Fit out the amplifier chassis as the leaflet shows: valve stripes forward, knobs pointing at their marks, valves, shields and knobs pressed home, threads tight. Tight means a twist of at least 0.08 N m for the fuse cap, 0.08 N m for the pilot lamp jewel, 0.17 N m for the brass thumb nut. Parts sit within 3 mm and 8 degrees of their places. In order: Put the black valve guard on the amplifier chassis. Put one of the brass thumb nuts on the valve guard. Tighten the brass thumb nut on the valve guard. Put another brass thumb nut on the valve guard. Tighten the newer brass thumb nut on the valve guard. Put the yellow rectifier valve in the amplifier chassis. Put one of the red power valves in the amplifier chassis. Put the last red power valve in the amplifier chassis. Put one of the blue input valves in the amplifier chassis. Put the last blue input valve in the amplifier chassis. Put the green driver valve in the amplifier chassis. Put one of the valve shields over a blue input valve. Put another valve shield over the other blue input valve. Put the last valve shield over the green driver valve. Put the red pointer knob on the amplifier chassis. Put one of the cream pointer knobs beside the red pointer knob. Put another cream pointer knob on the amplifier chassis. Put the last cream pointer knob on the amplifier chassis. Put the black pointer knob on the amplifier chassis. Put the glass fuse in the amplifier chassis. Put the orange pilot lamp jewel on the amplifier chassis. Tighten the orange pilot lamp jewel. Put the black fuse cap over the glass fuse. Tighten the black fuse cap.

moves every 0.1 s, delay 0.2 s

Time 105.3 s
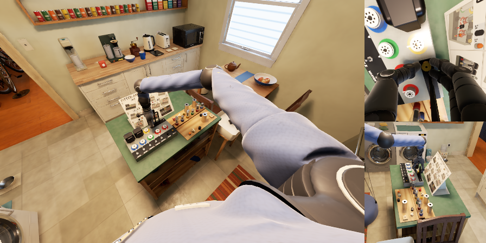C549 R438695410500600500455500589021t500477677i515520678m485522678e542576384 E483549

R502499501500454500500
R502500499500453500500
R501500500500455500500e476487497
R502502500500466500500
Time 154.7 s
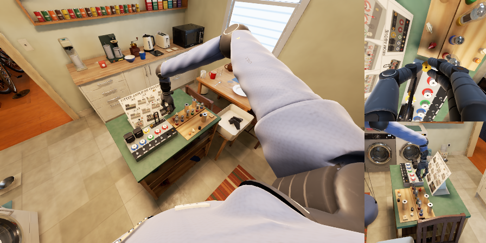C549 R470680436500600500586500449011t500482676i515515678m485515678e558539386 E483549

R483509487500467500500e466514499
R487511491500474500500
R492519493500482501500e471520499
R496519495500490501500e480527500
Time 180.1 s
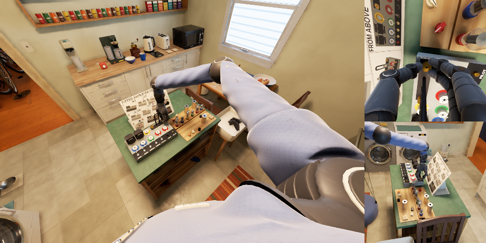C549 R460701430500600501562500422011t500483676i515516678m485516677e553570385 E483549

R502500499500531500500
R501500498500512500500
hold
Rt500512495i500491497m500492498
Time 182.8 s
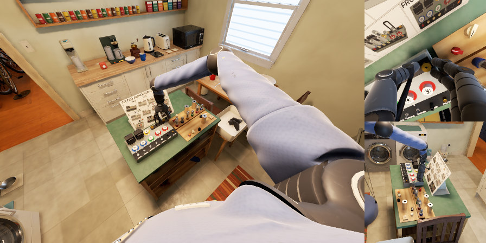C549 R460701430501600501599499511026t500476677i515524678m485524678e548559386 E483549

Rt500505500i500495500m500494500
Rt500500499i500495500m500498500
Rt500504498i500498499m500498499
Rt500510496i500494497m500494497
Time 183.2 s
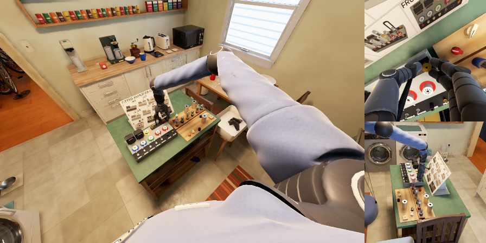C549 R460701430501600501599499511015t500481677i515518679m485518679e548559386 E483549

Rt500515494i500491496m500490496
Rt500515494i500490496m500490496
R502500499500503500500i500490496m500490496
R502500499500522500500
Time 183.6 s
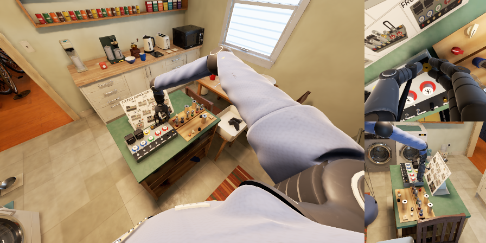C549 R460701430501600501599499511012t500482676i515517678m485517678e548559386 E483549

R502500500500542501500
R502500500500553501500
R503499500500555500500
R503500500500554500500
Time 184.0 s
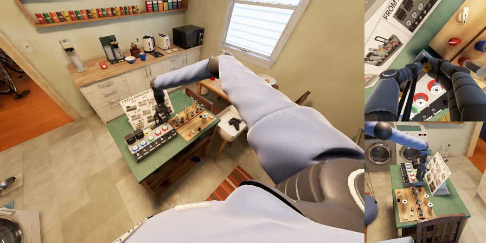C549 R460701430500600501596500471011t500483676i515517678m485516677e550563386 E483549

R502500499500553500500
R502499499501553500500e486522496
R502500499501553500500
R502499499500542500500
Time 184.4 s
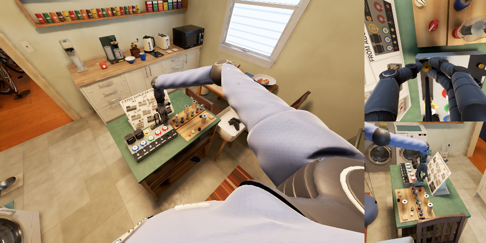C549 R460701430500600501547501412011t500483676i515516677m485516677e554572385 E483549

R502500499500523500500
hold
hold
hold
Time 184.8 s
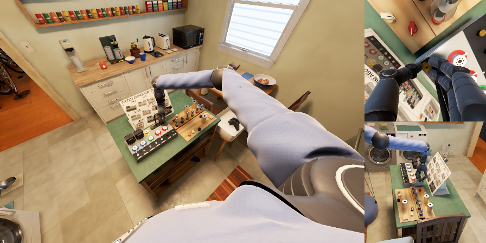C549 R461701430500600501501501400011t500483676i515516677m485516677e556578384 E483549

hold
R501499498
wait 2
Rt500508497i500494498m500495498
R501499499500499500500t500501500i500499500m500499500
Rt500499500i500501500m500501500
R500499499500495500500t500498500i500503500m500503500
R500498499500479500500t500497499i500504499m500504499
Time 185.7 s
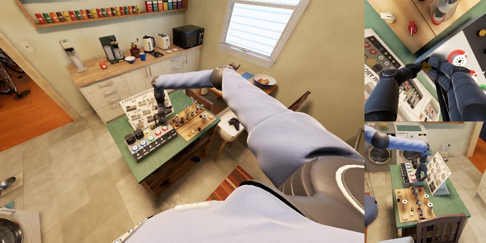C549 R461701430501600501501501400012t500482677i515517678m485516677e556578384 E483549

R500497499500461500500t500495500i500505500m500506500
R501498499500451500500t500495500i500505500
R501500498499447500500m500503501e472484501
R501500498499446500500i500501500
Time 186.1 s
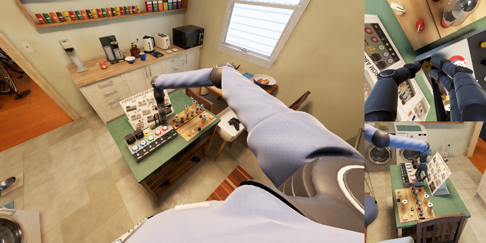C549 R460700430501600501530501405021t500478676i515522678m485521677e555575385 E483549

R501499498500446500500
R501500498500447500500
R502500498500449500500
R502502498500461500500
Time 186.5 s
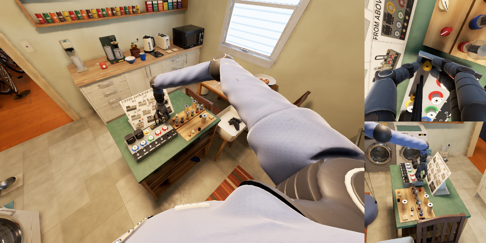C549 R460700430501600501583500445027t500475677i515525678m485524678e551565386 E483549

R502502499500476500500
R502503498500489500500
hold
hold
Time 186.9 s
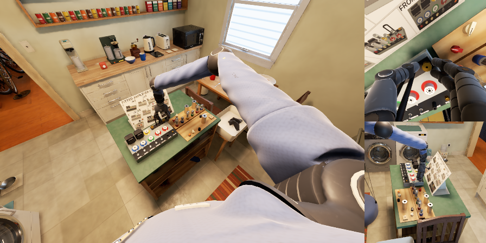C549 R460700430501600501600499508027t500475677i515524678m485524678e548559386 E483549

hold
Rt500505500i500496500m500495500
hold
Rt500505500i500496500m500495500
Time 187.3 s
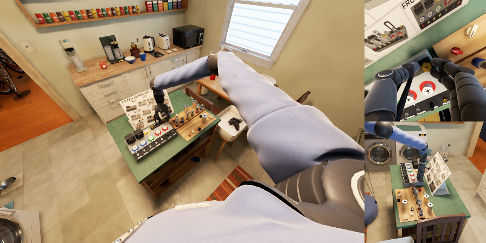C549 R460700430501600501599499511027t500475677i515524678m485524678e548559386 E483549

Rt500505500i500496500m500495500
Rt500505500i500496500m500500499
Rt500501500i500496500m500501500
Rt500501499i500499500m500498499
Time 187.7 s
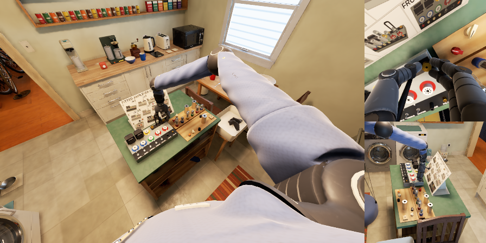C549 R460700430501600501599499511017t500480677i515520678m485519678e548559386 E483549

Rt500506497i500496498m500493498
Rt500512496i500493497m500489497
Rt500513495i500491497m500489497
R501500500500512500500t500513495
R502500500500533500500i500491497
R502500500500549501500t500513495i500490497m500489496
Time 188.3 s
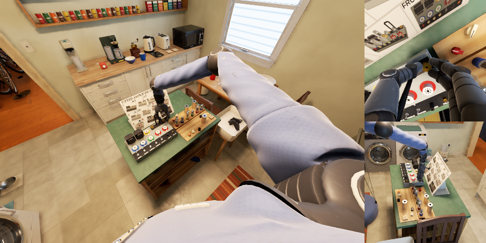C549 R460700430501600501599499511013t500483676i515518678m485517678e548559386 E483549

R502501500500554501500i500490496e490528497
R503500500500555500500
R502500500500554500500
R502501499500552500500
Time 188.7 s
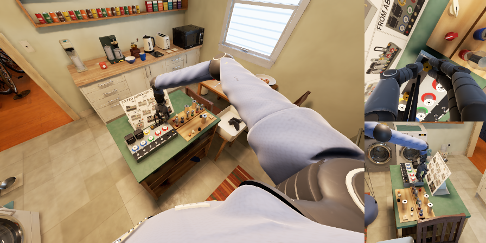C549 R460700430500600501588500453011t500484676i515517678m485517678e552566386 E483549

R502500499500552500500
R502500499500550500500
R501500498501534500500
R501500498
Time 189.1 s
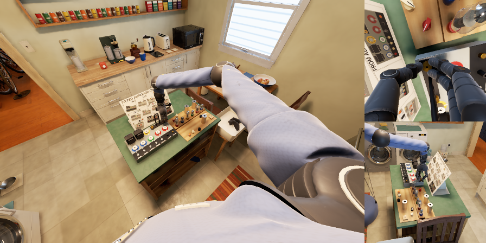C549 R460700431500600501530501405011t500483676i515517678m485517678e555575385 E483549

R500500498500502500500
hold
Rt500511495i500492497m500492497
Rt500504498i500497499m500497499
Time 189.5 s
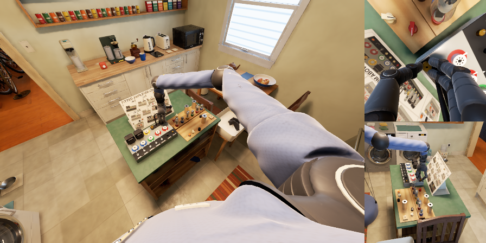C549 R460700431501600501500501400011t500483676i515517677m485517678e556578384 E483549

R500500498500498500500t500499500i500501500m500501500
Rt500498500i500502500m500502500
R501500499500496500500t500498500i500503500m500503500
R501499499500480500500t500497500i500504500m500504500e477494500
R501498499500462500500t500494500i500506500m500505500
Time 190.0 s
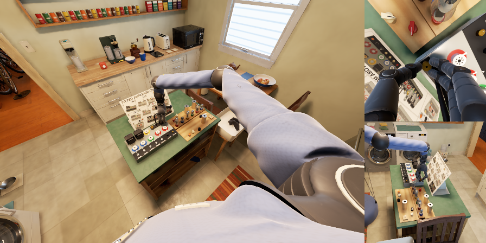C549 R460700431501600501501501400015t500481677i515519678m485518678e556578384 E483549

R500498499500451500500t500493500i500504500m500504500
R501500498500447500500t500496500i500502500
R501499499500446500500t500499500
R501500498500446500500m500501500e473484500
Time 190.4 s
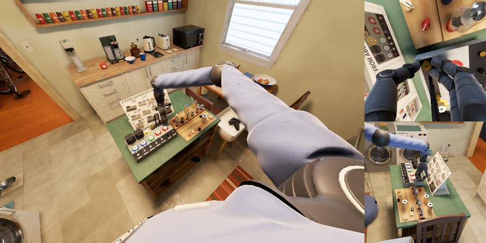C549 R460700430501600501546501411026t500475677i515524678m485523678e554573385 E483549

R501500498499446500500
R501500498499448500500
R502501498500461500500
R502503498500475500500
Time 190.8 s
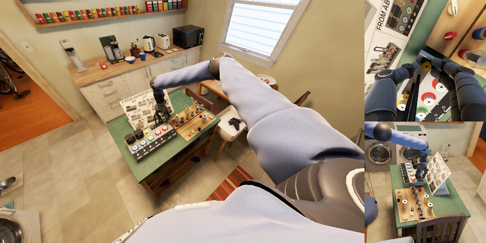C549 R460700430501600501595500470028t500474677i515524678m485524678e550564386 E483549

R502503498500488500500
hold
hold
hold
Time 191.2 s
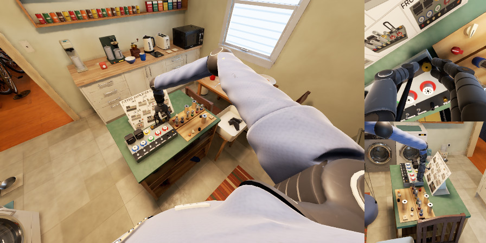C549 R460701430501600501599499511028t500474677i515524678m485524678e548560386 E483549

Rt500505500i500496500m500495500
hold
Rt500505500i500496500m500495500
Rt500505500i500496500m500495500
Rt500505500i500496500m500499500
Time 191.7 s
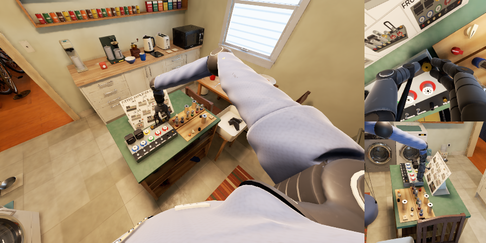C549 R460701430501600501599499511022t500477677i515522678m485521678e548559386 E483549

Rt500505500i500496500
Rt500501499i500501500m500499499
Rt500505498i500497499m500494498
Rt500511495i500492497m500489497
Rt500515494i500488496m500487496
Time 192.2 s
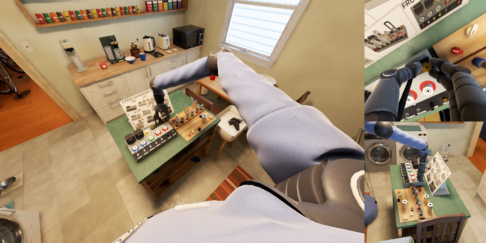C549 R460701430501600501599499511016t500481677i515519678m485520678e548559386 E483549

R502500500500510500500
R502500500500530501500
R502500500500547501500
R502500501500554500500
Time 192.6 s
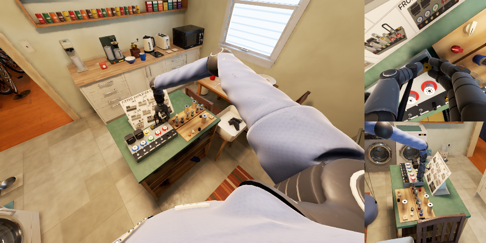C549 R460701430501600501600499500011t500483676i515517678m485517678e549560386 E483549

R502500500500555500500e488526496
R502500500501554500500
R502500499501553500500
R502500499500552500500
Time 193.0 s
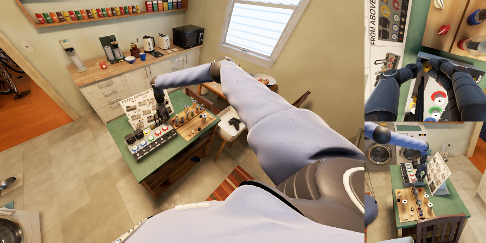C549 R460701430500600501572500430011t500483676i515517678m485517678e553569386 E483549

R502500499500551501500
R502500499500535500500
R501500499500515500500
hold
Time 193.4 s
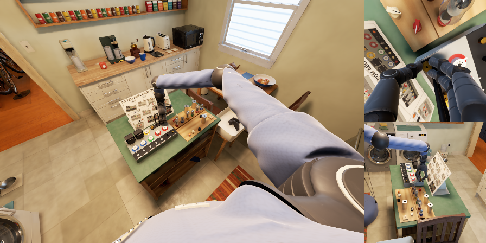C549 R461701431500600501506501400011t500483676i515517678m485517678e556577384 E483549

hold
Rt500511496i500491497m500491497
R501500498500498500500t500505498i500496499m500496499
Rt500499500i500501500m500501500
R500500499500494500500t500498500i500502500m500502500
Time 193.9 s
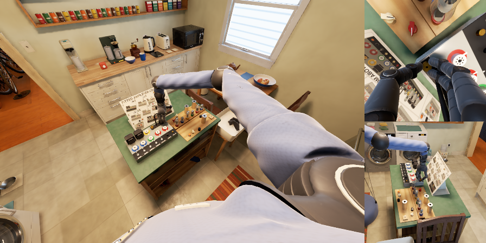C549 R460701431501600501500501400011t500483676i515517678m485517678e556579384 E483549

R500499499500478500500t500498500i500503500m500503500e476493500
R500498499500461500500t500497500i500504500m500504500
R500497499500450500500t500494500i500506500m500506500
R501500498500447500500m500504500
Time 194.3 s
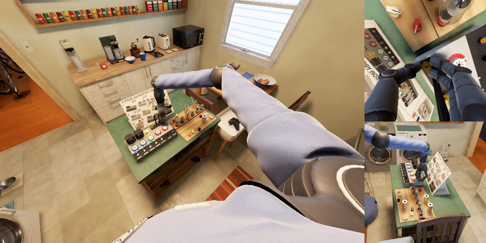C549 R460701431501600501521501402018t500480677i515521678m485519678e555577385 E483549

R501500498500447500500i500502500
R502500498500447500500
R501499498500446500500i500499500e471483500
R502501497499449500500
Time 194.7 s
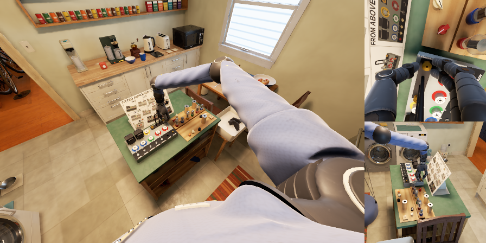C549 R460700430501600501583500444028t500474677i515525678m485524678e553569386 E483549

R502501499500461500500
R502502499500476500500
R502502498500489500500
hold
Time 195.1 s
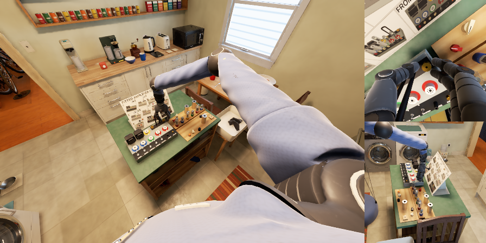C549 R460700430501600501600499502027t500474677i515524678m485524678e549560386 E483549

R502501499
hold
hold
hold
hold
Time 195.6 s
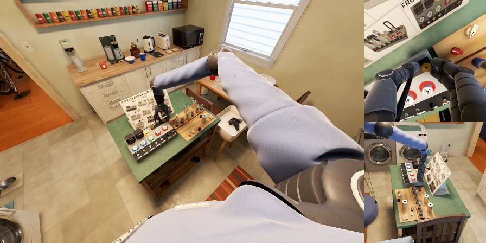C549 R460701430501600501599499511027t500474677i515524678m485524678e548559386 E483549

R502501499
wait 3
Rt500506500i500495500m500495500
hold
Rt500506500i500495500m500495500
Rt500506500i500495500m500495500
Rt500501500i500495500m500499500
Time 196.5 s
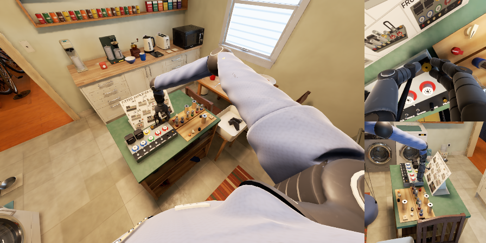C549 R460701430501600501599499511018t500479677i515520678m485520678e548559386 E483549

Ri500494500
Rt500507497i500496498m500495498
Rt500512496i500493497m500491497
Rt500513496m500491497
Ri500493497
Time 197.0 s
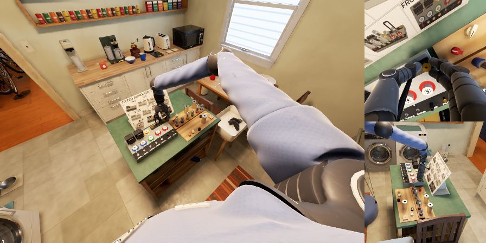C549 R460701430501600501599499511015t500481677i515517679m485519678e548559386 E483549

R502500500500512500500t500511496
R502500500500533501500i500492497
R503500500500549501500t500511495m500491497
R503500500500554500500t500512494i500491496m500490496
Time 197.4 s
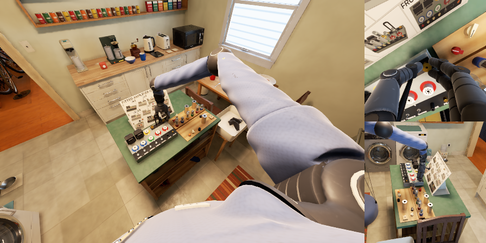C549 R460701430501600501600499510012t500483677i515517678m485518678e549560386 E483549

R503501500500555500500t500514494i500489496m500489496
R502500500500554500500
R502500500500552500500
R502500499500552500500e484521496
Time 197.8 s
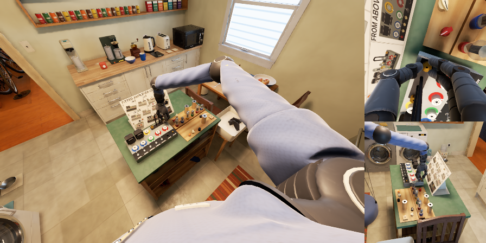C549 R460701430500600501577500436011t500483676i515517678m485517678e553570385 E483549

R502500499501550500500
R502500499501533500500
R501500499500514500500
R501500499t500512495i500491496m500491497
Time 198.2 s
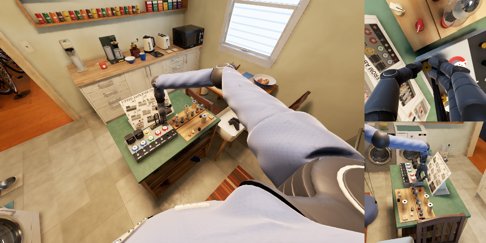C549 R460701431500600501512501401011t500483676i515517678m485517678e556577384 E483549

Rt500510496i500492497m500492498
Rt500509497i500493498m500493498
R501500499500499500500t500503499i500497499m500497499
Rt500499500i500501500m500501500
R501500499500498500500t500498500i500502500m500502500
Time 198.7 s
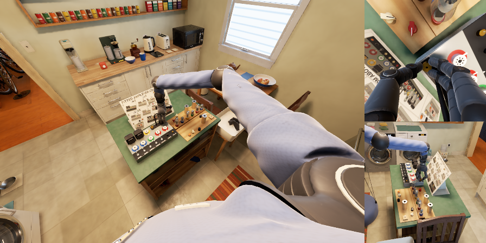C549 R461701431501600501500501400011t500483677i515517678m485517678e556578384 E483549

R501500499500496500500t500497500i500503500m500503500
R501499499500481500500t500497500i500503500m500504500
R501498498500463500500t500494500i500506500m500506500
R500497498500451500500m500504500
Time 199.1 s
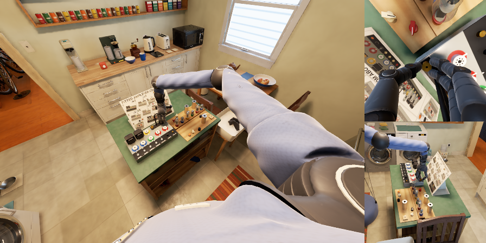C549 R460701431501600501503501400017t500480677i515520678m485519678e555578384 E483549

R501499498500447500500i500502500
R501500499500446500500e474484500
R501500498500447500500
R501499498500446500500
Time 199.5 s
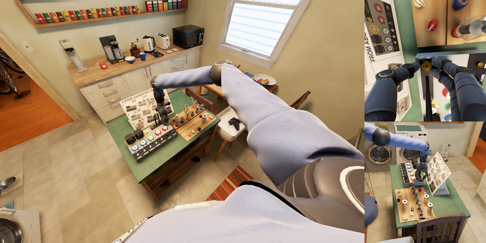C549 R460700430501600501562500422027t500475677i515525678m485524678e554571385 E483549

R502501497499448500500
R502501499500460500500
R502503499500475500500
R502502499500488500500
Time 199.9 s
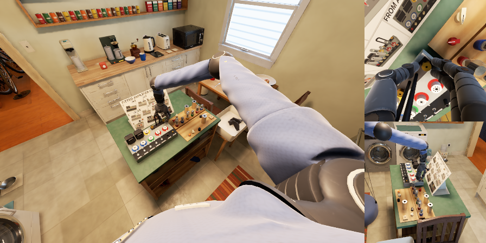C549 R460700430501600501599499487027t500474677i515524678m485524678e550563386 E483549

hold
hold
R502501498
hold
